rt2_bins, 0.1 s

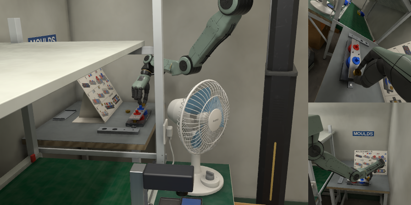R 609 -201 868, 1 3 -100, 22 97 4, 12, tips 19 34 149, 21 78 150, 8 53 89, -13 48 79. Base. Camera -59 1437 1371, 33 -90 -27, -94 -33 -3

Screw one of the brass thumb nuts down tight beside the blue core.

0 128 128 128 128 128 121 255 128 128 128 128 128 128 128 128 128 128 128 128 128 128 128
